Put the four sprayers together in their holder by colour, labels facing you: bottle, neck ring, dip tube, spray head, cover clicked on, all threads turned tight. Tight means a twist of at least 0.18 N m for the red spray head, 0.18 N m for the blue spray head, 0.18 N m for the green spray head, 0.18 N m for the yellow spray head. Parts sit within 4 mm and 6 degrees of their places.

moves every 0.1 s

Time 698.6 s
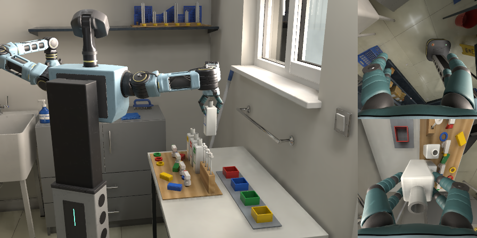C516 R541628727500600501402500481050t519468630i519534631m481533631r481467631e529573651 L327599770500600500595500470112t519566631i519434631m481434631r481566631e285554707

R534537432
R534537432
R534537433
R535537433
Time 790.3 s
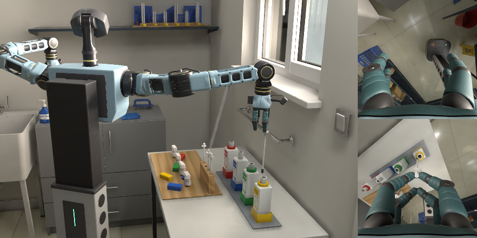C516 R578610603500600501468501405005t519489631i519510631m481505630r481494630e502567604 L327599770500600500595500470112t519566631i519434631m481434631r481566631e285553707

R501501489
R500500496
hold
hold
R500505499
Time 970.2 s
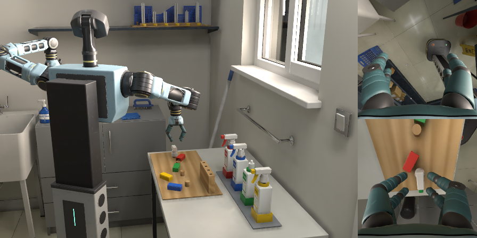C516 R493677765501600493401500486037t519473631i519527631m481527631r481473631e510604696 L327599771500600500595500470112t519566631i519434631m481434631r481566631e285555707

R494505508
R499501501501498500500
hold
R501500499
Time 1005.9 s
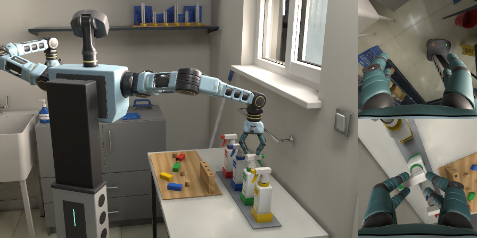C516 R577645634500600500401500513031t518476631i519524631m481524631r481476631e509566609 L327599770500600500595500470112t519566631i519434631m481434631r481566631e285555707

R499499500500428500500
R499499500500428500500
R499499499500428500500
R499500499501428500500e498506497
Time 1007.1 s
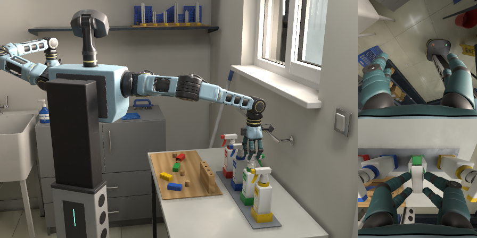C516 R577651634500600500520500402022t518482631i519520631m481520631r481481631e509573608 L327599770500600500595500470112t519566631i519434631m481434631r481566631e285555707

R499502499500518500500t500505500m500496500r500505500
R499502499500535500500t500499500i500501500m500501500r500502500
R500502499500552500500t500511496i500484494m500483494r500517493e502498502
R500502499500564500500t500522489i500468483m500467482r500532481
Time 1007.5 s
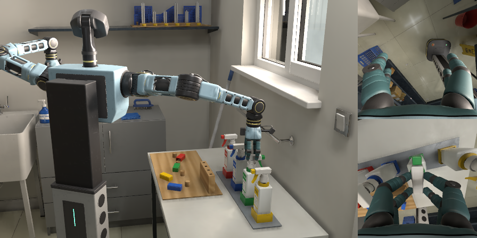C516 R577651634500600500488500401018t518483631i519518630m481519631r481485631e509572609 L327599770500600500595500470112t519566631i519434631m481434631r481566631e285555707

R500501499500570500500t500530482i500458472m500457470r500541470e501498501
R499501499500572500500t500529483m500458471r500540471
R499500499500572500500t500528484
R499500499500572500500e501494502
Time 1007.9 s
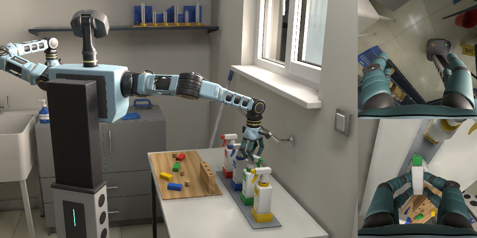C516 R577651634500600500419500442015t518485630i519517630m481517630r481486630e509570609 L327599770500600500595500470112t519566631i519434631m481434631r481566631e285555707

R500500500500572500500
R500500500499572500500e502496503
R500500500499572500500
R500500500500572500500
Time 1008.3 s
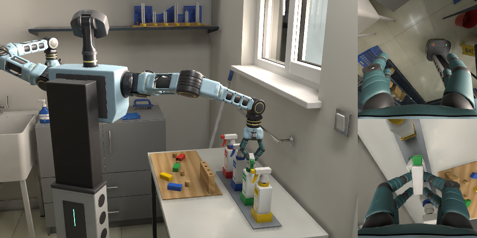C516 R577651634500600500402500522015t518485630i519517630m481517630r481486630e510568610 L327599770500600500595500470112t519566631i519434631m481434631r481566631e285555707

R499500499500572500500e501493503
R499500499500567500500
R499500499500557500500
R499500500500545500500e502498502
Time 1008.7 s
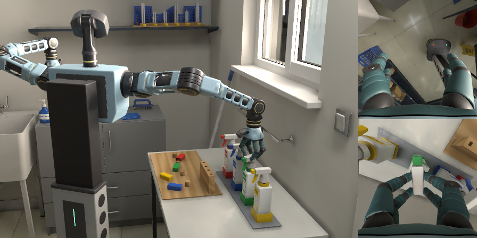C516 R577651634500600500447500585015t518485630i519517630m481517630r481486630e510566611 L327599770500600500595500470112t519566631i519434631m481434631r481566631e285555707

R499500500500533501500
R499500500500524501500
R499500500500518501500
R499500500500513500500
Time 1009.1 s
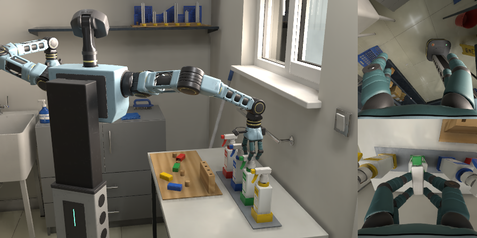C516 R577652634500600500478500598015t518485630i519516630m481517630r481486630e511566612 L327599770500600500595500470112t519566631i519434631m481434631r481566631e285555707

R499500500499510500500
R499500500499508500500
R499500500500507500500
R499500500500505500500
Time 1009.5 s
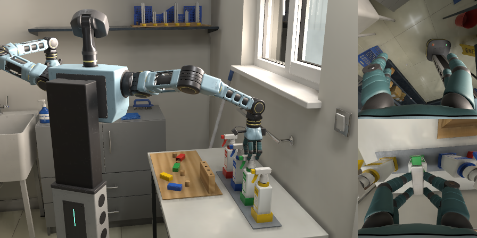C516 R577652634500600500488500599015t518485630i519516630m481517630r481486630e511565612 L327599770500600500595500470112t519566631i519434631m481434631r481566631e285555707

hold
hold
Ri500461473r500538473
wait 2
Rt500515494i500478489m500476489r500522489
Rt500499500i500499500m500501500r500501500
Rt500498500i500502500m500502500r500498500
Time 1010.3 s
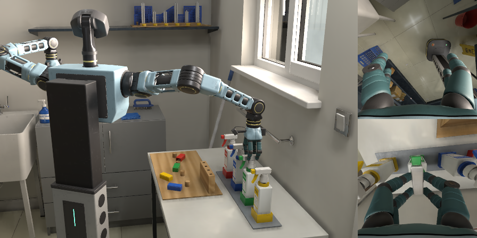C516 R577651634500600500489500599017t518484630i519516630m481518631r481486630e511565612 L327599770500600500595500470112t519566631i519434631m481434631r481566631e285555707

Rt500496500i500504500m500504500r500496500
Rt500495500i500506500m500505500r500492500
Rt501494500i500506500m500505500r500491500
Rm500502500r500494500
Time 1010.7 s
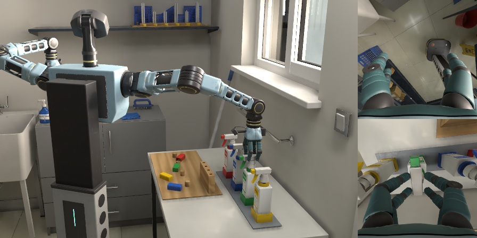C516 R577652634500600500490500600028t518478630i519522630m481523631r481479631e511565612 L327599770500600500595500470112t519566631i519434631m481434631r481566631e285555707

hold
R499493499
R498483500500499500500
R493471501500495500500t500494501i500506501m500506501r500494501
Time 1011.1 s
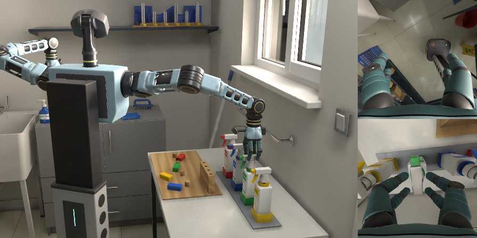C516 R577650634500600500490500600032t519476630i519524630m481524631r481476631e510564612 L327599770500600500595500470112t519566631i519434631m481434631r481566631e285555707

R486463504500487500500
R475465508500477500500m500505500e479486484
R465475512500468501500r500497500e476489482
R457490514500461501500i500501500e475493481
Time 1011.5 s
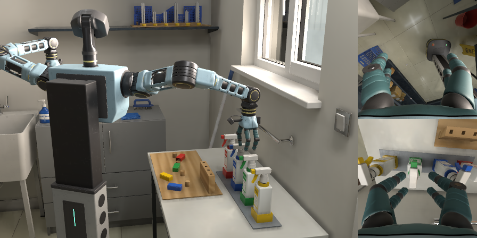C516 R570639637501600499469501595043t519470631i519529631m481529631r481471631e504559607 L327599770500600500595500470112t519566631i519434631m481434631r481566631e285555707

R453503516500456501500
R452514517501454501500
R451521517501454501500
R451527517501454501500e486501490
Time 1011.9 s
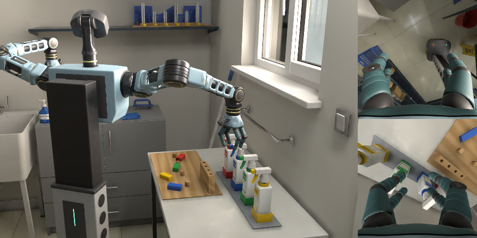C516 R555642643501600500426501567044t519470631i519530631m481530631r481470631e496557602 L327599770500600500595500470112t519566631i519434631m481434631r481566631e285555707

R451530517500454501500e490503492
R451532517500454501500e494504495
R451534517500454501500
R451535517500455501500
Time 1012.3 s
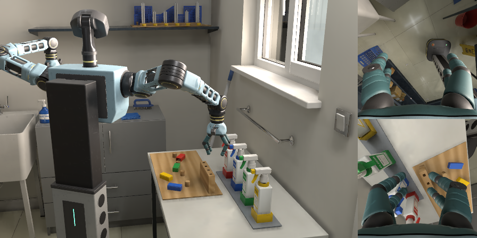C516 R538652649500600499402501519044t519470631i519530631m481530631r481470631e494558601 L327599770500600500595500470112t519566631i519434631m481434631r481566631e285555707

R452536517501455501500
R452536517501455501500e515504509
R452536517501455500500e519507511
R452536517500454500500e525511515
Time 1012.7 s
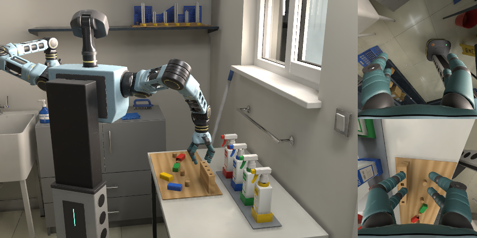C516 R522665655500600500406500466044t519470631i519530631m481530631r481470631e498559603 L327599770500600500595500470112t519566631i519434631m481434631r481566631e285555707

R452537517500454500500e530515519
R452537516500455501500
R452538516500455501500
R455536515500458500500
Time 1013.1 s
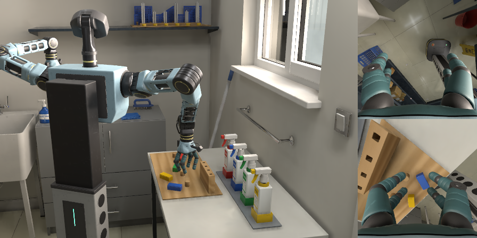C516 R506678661500600499437500422044t519470631i519530631m481530631r481470631e510565611 L327599770500600500595500470112t519566631i519434631m481434631r481566631e285555707

R461532514501463500500
R471524511501472500500
R482515506500483500500
R491507502500492500500
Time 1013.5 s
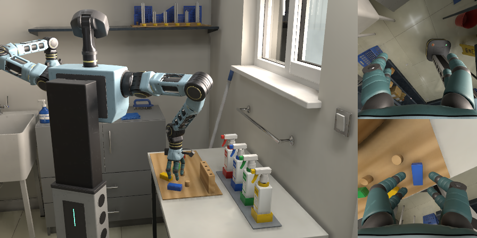C516 R495687665500600500469500405044t519470631i519530631m481530631r481470631e519574622 L327599770500600500595500470112t519566631i519434631m481434631r481566631e285555707

R496503500500497500500
hold
hold
hold
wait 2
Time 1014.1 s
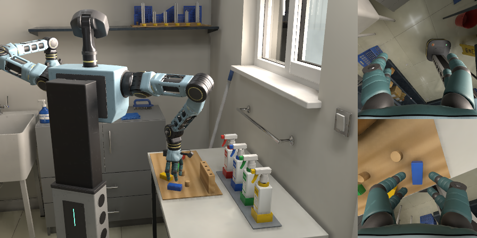C516 R494688665500600500472500404044t519470631i519530631m481530631r481470631e520575623 L327599770500600500595500470112t519566631i519434631m481434631r481566631e285555707

R501500499
hold
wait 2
R500508499
R501516499
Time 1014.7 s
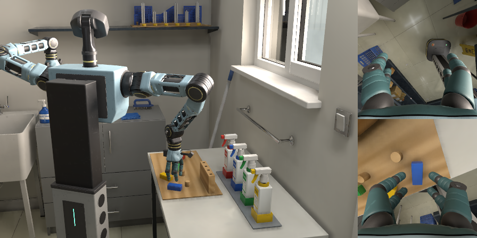C516 R494688665500600500472500404044t519470631i519530631m481530631r481470631e520575624 L327599770500600500595500470112t519566631i519434631m481434631r481566631e285555707

R501525499e512515524
R501528500e514517529
R500526500
R499520500
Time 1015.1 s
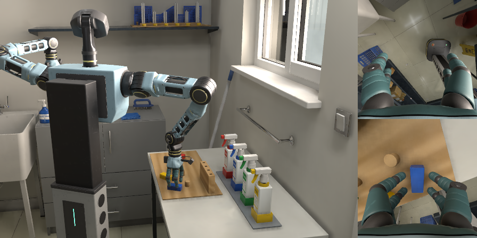C516 R494697665500600500472500404044t519470631i519530631m481530631r481470631e524580632 L327599770500600500595500470112t519566631i519434631m481434631r481566631e285555707

R499511500
R499505499
hold
Rt500506500i500495500m500495500r500505500
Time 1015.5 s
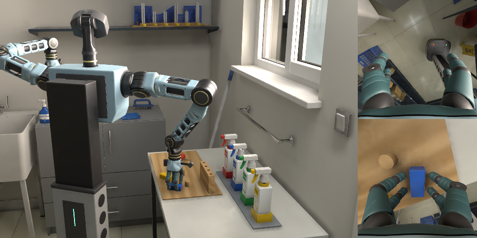C516 R494700665500600500472500404044t519470631i519530631m481530631r481470631e525583635 L327599770500600500595500470112t519566631i519434631m481434631r481566631e285555707

hold
Ri500495500r500505500
R500501499t500506500i500494500m500495500r500505500
Rt500506500i500494500m500495500r500506500
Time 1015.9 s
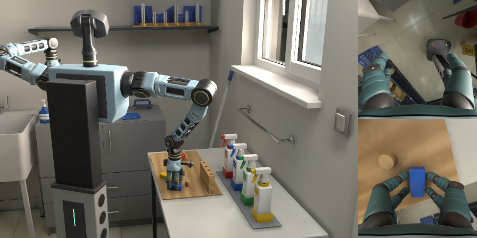C516 R494700665500600500472500404032t519476631i519525631m481525631r481475631e525583635 L327599770500600500595500470112t519566631i519434631m481434631r481566631e285555707

R500500499t500506500i500494500m500495500
Rt500501500i500499500m500495500r500506500
Rt500502499i500497499m500499499r500502499
Rt500516494i500477491m500479492r500522492
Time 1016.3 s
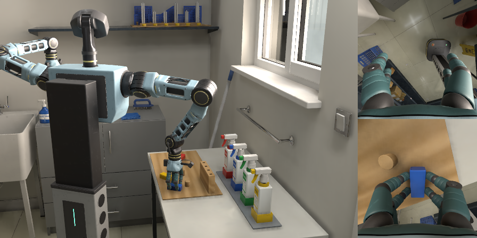C516 R494700665500600500472500404027t519479631i519522632m481522631r481479631e525583635 L327599770500600500595500470112t519566631i519434631m481434631r481566631e285555707

Rt500528486i500459477m500461478r500539478
Rt500535479i500451463m500452465r500548465
Rr500546465
hold
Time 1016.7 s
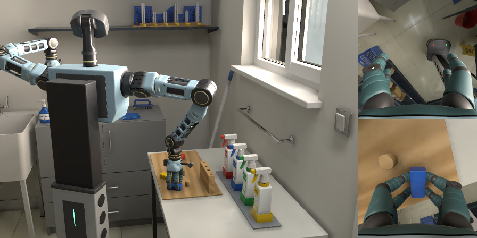C516 R494700665500600500472500404023t519482630i519521631m481521631r481482631e525583635 L327599770500600500595500470112t519566631i519434631m481434631r481566631e285555707

Rt500532481r500545466
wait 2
R500489499
R502476500500499500500
R507457500
